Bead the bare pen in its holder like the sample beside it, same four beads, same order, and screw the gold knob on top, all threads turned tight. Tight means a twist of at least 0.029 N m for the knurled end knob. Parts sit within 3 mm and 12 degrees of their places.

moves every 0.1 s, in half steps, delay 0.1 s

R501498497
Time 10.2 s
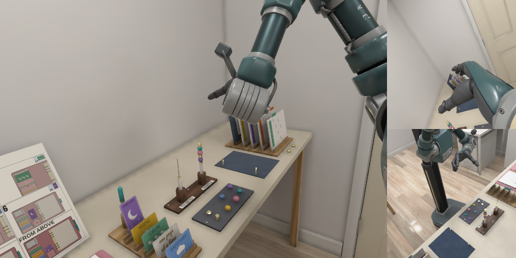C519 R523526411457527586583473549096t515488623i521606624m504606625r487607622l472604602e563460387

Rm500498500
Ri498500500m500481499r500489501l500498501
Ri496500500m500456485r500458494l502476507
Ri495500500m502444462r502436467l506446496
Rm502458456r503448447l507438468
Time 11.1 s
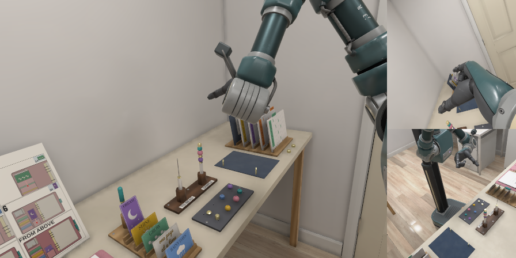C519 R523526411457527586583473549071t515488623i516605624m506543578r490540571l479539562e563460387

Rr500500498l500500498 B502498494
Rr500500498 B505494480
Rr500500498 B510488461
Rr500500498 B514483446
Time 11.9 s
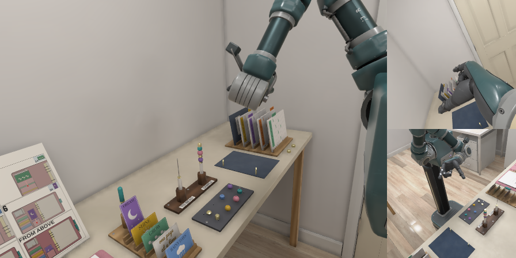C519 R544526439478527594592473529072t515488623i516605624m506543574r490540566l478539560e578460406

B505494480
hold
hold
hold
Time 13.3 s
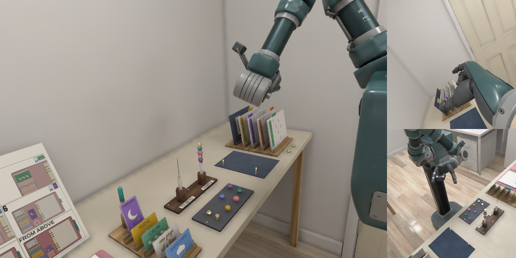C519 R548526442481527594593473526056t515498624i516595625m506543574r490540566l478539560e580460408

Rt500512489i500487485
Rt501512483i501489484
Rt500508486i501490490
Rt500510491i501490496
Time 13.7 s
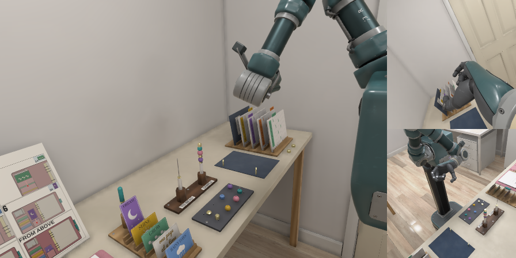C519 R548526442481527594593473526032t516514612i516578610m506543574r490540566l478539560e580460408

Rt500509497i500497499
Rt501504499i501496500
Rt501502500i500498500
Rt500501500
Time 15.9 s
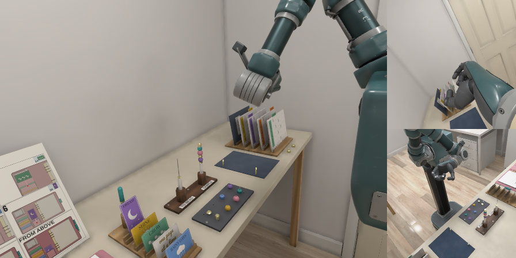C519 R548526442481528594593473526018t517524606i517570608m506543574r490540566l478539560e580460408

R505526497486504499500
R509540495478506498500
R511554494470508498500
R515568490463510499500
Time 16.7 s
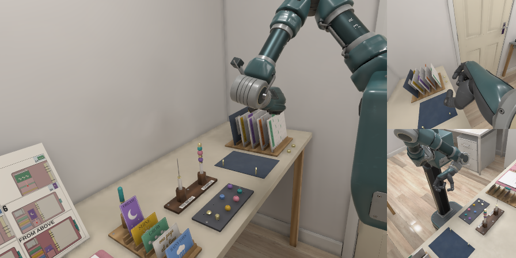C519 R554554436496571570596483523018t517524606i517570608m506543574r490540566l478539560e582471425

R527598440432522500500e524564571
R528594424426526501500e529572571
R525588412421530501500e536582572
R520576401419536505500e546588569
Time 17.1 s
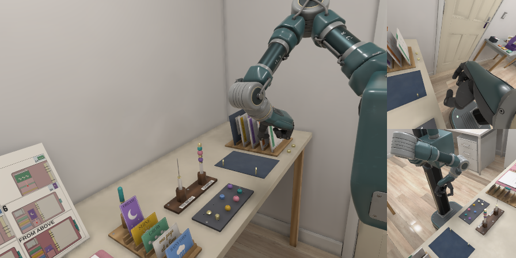C519 R560575420505597525599492511018t517524606i517570608m506543574r490540566l478539560e587486440

R513560393417540506500e554594564
R504542389414546509500e564598556
R491524389414552512500e574602549
R474504396413560515500e584604539
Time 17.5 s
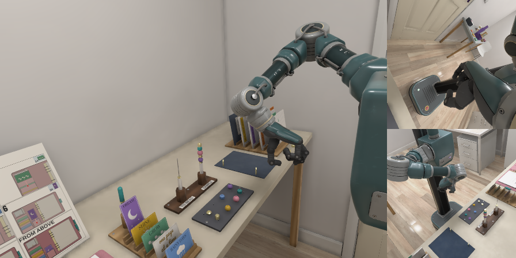C519 R561585395497594465598496480018t517524606i517570608m506543574r490540566l478539560e598505451

R457484412415568516500e595604529
R442468438419576518500e605598514
R423456466425584522500e605586501
R400446495435590523500e594572493
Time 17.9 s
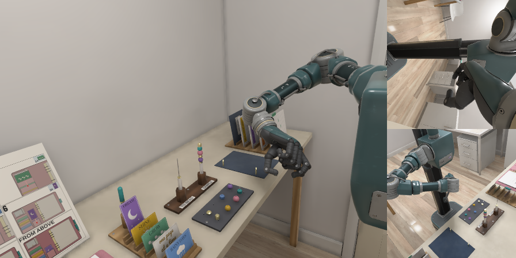C519 R547578380457559432576483437018t517524606i517570608m506543574r490540566l478539560e618525455

R380436514450586525500e562554492
R372432523462578522500
R375428526472570520500e510534497
R385432532479566516500e497532499
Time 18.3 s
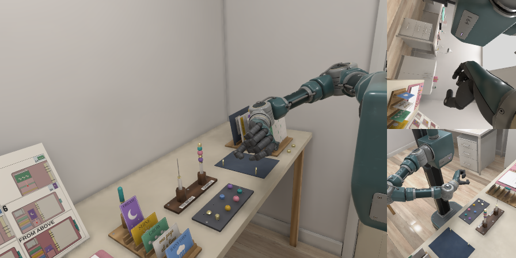C519 R520563386417532455535468412018t517524606i517570608m506543574r490540566l478539560e625534454

R400440542482564509500e497532499
R414452551481564503500
R429464558482562496500
R444478561483558489500
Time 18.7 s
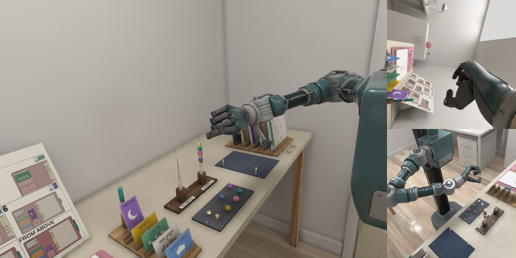C519 R501553399404528493494457410018t517524606i517570608m506543574r490540566l478539560e623540454

R458490561484552483500
R473504560486548478500e497534495
R486514555489544474500e499534494
R500526547488540470500e501536493
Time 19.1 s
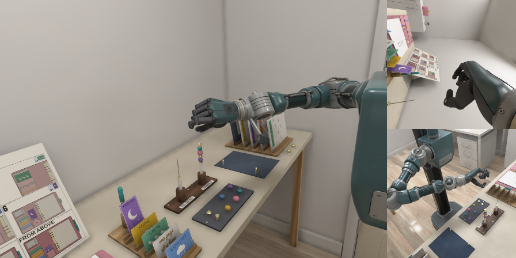C519 R495555413413544522456453424018t517524606i517570608m506543574r490540566l478539560e622547453

R511532542489534467500e500536491
R521538534490528464500e502530492
R528540526490524464500e506522494
R534542518490520464500e505524493
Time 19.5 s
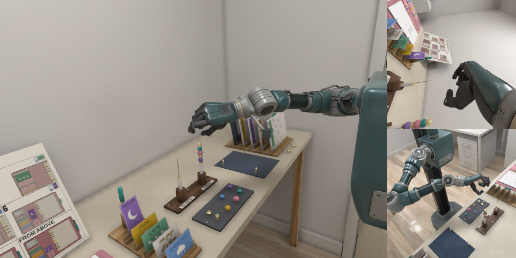C519 R500564422433566534431462439018t517524606i517570608m506543574r490540566l478539560e623553452

R541540512492516464500e505526493
R544538506492510464500e508520494
R547534502494508467500e507518492
R547532500495506469500e506522490
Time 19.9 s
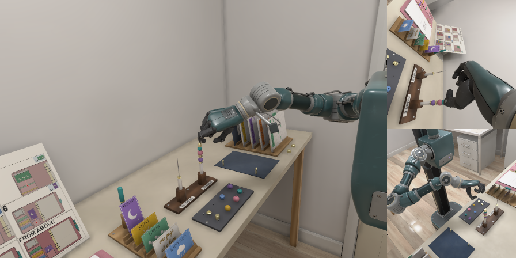C519 R510573424455582535418478447018t517524606i517570608m506543574r490540566l478539560e624558450

R546528496496504471500e505518493
R540524494495500473500e506512494
R537518494495500478500e506510494
R533514494496500480500e507512496
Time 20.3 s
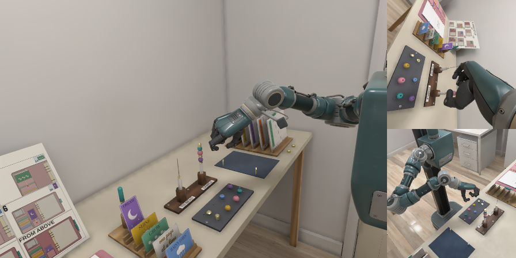C519 R519578424472591532414492449018t517524606i517570608m506543574r490540566l478539560e625561449

R528512494498500483500e503508496
R522508495498498488500e504508495
R518506495498498492500
R512504496499500494500
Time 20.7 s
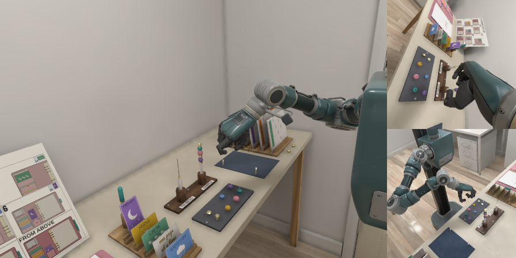C519 R525580423480593530415499448018t517524606i517570608m506543574r490540566l478539560e625563448

hold
hold
hold
hold
R499510503
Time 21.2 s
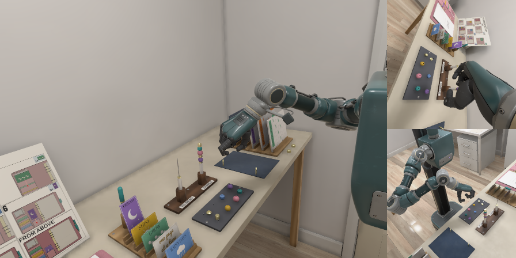C519 R526581423482594530414500449018t517524606i517570608m506543574r490540566l478539560e625563448

R498524510
R498548522
R495568530
R494584528
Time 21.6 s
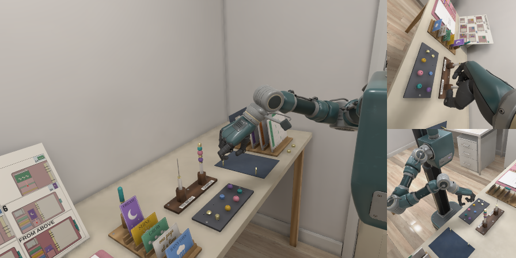C519 R525590427482594530414500448018t517524606i517570608m506543574r490540566l478539560e629564446

R496588522
R498582513
R498572505
R498552501
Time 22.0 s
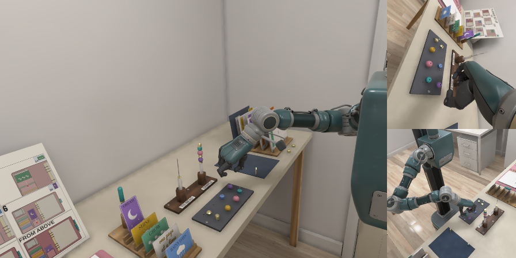C519 R524608431482594530414500449018t517524606i517570608m506543574r490540566l478539560e632569443

R499530498
R501514497
R501506497
hold
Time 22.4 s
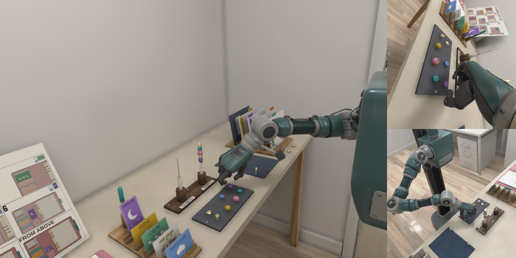C519 R524612431482594530414500449018t517524606i517570608m506543574r490540566l478539560e633570442

hold
hold
R502510499
R502522499
R502528499
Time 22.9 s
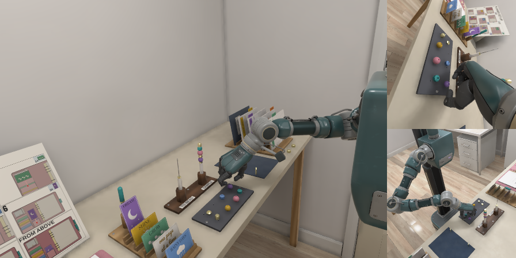C519 R525615431482594530414500449018t517524606i517570608m506543574r490540566l478539560e633571442

R500524500
R499516498
R501510497
hold
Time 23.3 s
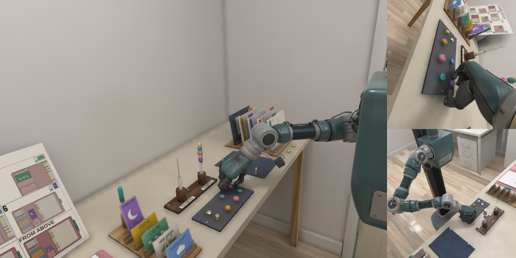C519 R525619432482594530414500449018t517524606i517570608m506543574r490540566l478539560e633572441

hold
hold
R499502498
hold
R501504497
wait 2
R499500498i500500501
R497498499
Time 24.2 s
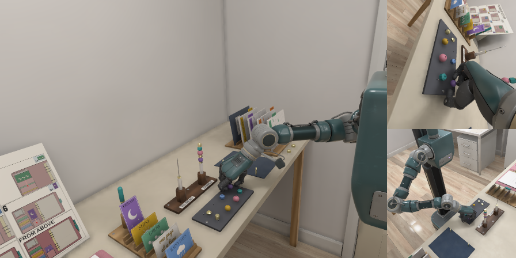C519 R525619432482594530414500449018t517524606i517570607m506543574r490540566l478539560e633572441

hold
R497500499
hold
R499502498
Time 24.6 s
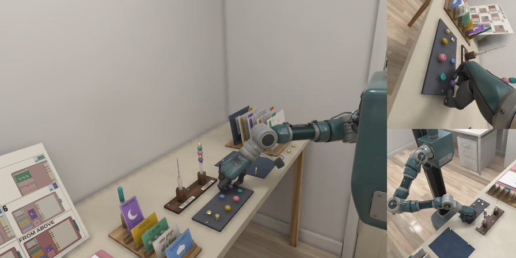C519 R524619432482594530414500449018t517524606i517569607m506543574r490540566l478539560e633573441

Ri499501501
hold
Ri499502501
hold
Rt501502500i500498501
Rt501505501i501496501
Rt501505500
Ri500495500
Rt500502500i500495500
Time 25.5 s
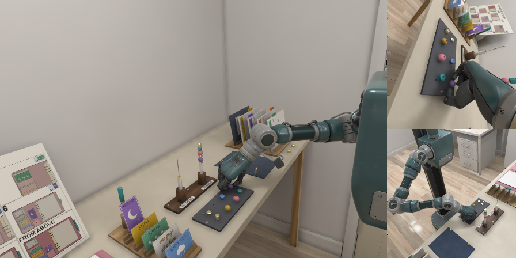C519 R524619432482594530414500449012t518528607i518566608m506543574r490540566l478539560e633573441

Ri500495500
Rt500502500i501495500
R501502497t500503500i501495501
Rt500503500i500501500
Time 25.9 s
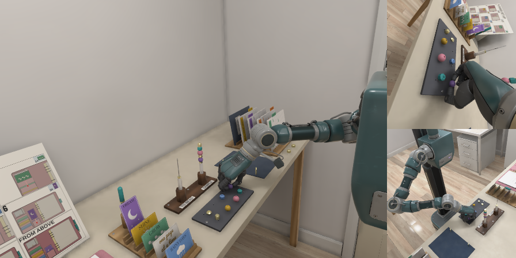C519 R524619432482594530414500449007t517530606i518562607m506543574r490540566l478539560e632573441

Rt500501500i499500500
Rt500501499i500498499r500500499l501500499
Rt501502499i501495499m500500497r500500497l501500497
hold
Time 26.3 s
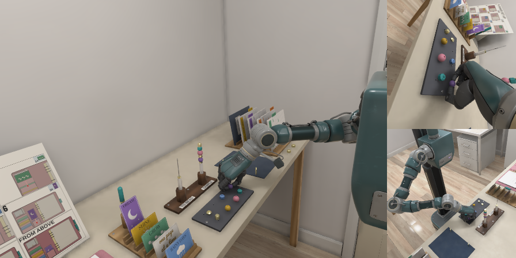C519 R524619432482594530414500449006t517532606i518561607m506543574r490540566l479539559e632573441

Rm500500497r500500497l501500497
Rt500503499m500500497r500500497l501501497
Ri500496499m500500497
Rm500500497r500500497l500500498
R502500499m500500497r500501497l500501498
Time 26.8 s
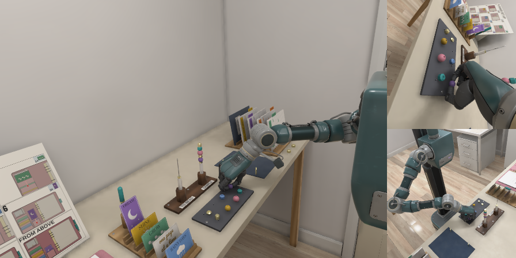C519 R524619432482594530414500449005t517532606i518560607m506543568r490540561l479540554e632573441

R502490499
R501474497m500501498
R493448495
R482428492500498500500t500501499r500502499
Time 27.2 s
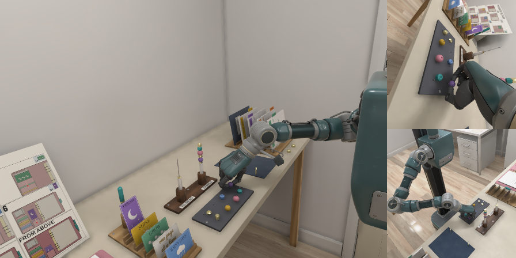C519 R523614432482594530414500449005t517532606i518560608m506544566r490541559l479541553e632571442

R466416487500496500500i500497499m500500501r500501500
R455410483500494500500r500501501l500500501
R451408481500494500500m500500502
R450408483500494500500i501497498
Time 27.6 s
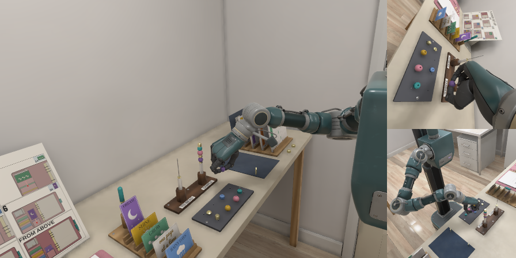C519 R515595429481594529416500445005t518532606i518561608m506544567r490542559l479541554e619571446

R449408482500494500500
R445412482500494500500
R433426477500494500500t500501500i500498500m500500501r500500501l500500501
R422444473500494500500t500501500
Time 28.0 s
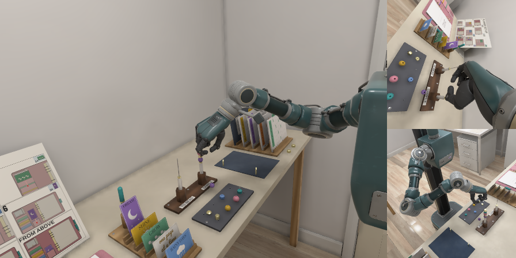C519 R502578426480594528419500442003t518533606i519558607m506544567r490542560l478541554e600567448

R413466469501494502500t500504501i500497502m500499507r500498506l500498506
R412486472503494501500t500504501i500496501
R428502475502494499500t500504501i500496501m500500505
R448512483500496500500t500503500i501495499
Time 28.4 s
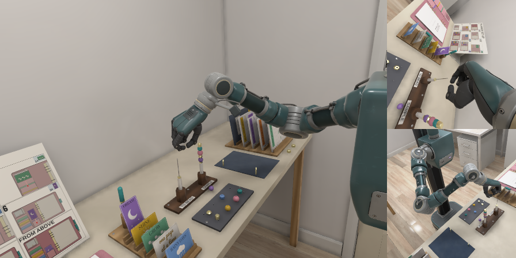C519 R485574420479594527422501438000t518537607i519554608m506543574r490540565l478539560e580565444

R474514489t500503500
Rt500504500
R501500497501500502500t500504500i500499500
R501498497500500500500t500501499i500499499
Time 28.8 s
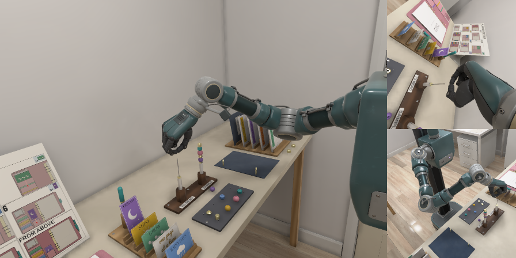C519 R481576419479594527422500437000t518540607i519552608m506543574r490540566l478539560e578566443

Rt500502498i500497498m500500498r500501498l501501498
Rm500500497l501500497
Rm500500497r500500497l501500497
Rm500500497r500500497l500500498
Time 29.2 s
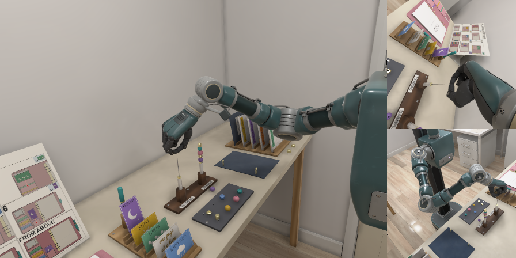C519 R481576419479594527422500437000t517540606i519551607m506544572r490540563l479539557e578566443

R501500497m500500497l500501498
Rr500501498
R504500498
R513502500501496502500t500497501i499503500m500500501r500500501l500500501
R529504503501490502500t500491499i499513501m500499503r500499503l500500502
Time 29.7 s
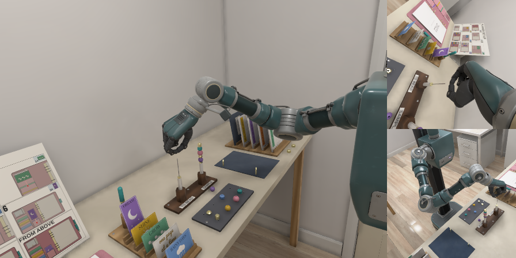C519 R482576419478594527423500437000t517539606i519552607m506544569r490541561l479540556e579566443

R554508508504480503500t499487499i498516500m500499504r500499505l500500503
R576512511504472503500t500488501i498515500l500500502
R588520516504468503500t500491502m500501503l500500502
R589526518503466505500t500495501
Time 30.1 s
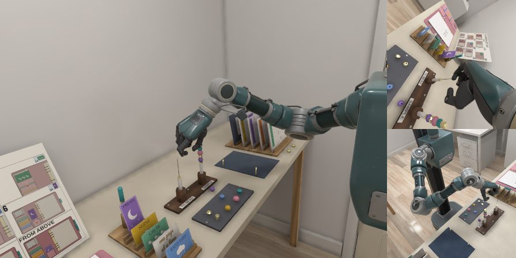C519 R496579422471593524435500424015t517526607i517569608m506543573r491540566l478540558e594568447

R581542520503466505500
R568556521504470503500l500499501
R545572521503476501500
R525582521503480501500
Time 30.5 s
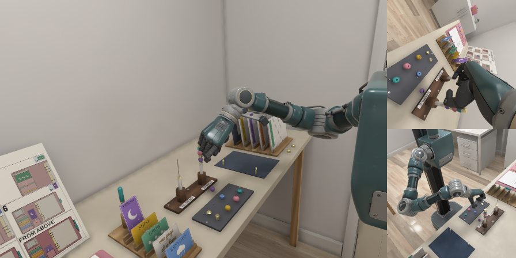C519 R510590427464591519453500412018t517523607i517570608m506544574r491540566l478539560e612570447

R503586519501486502500
R491582516501492502500
R484576513
R483566511502498499500
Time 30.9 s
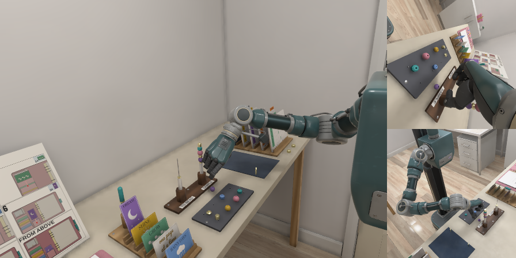C519 R510607430461591517460499408018t517523607i517570608m506544574r491540566l478539560e614575443

R488546507
R493528504
R498512501
R499504498501498502500
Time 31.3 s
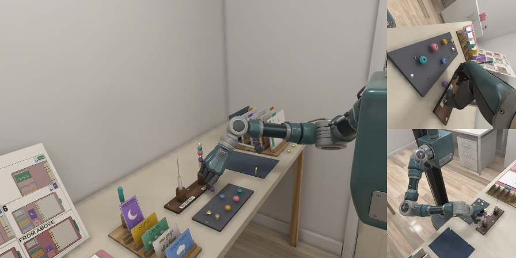C519 R508615432462591517460500408018t517523607i517570608m506544574r491540566l478539560e613578442

hold
R499500498500500500500
hold
hold
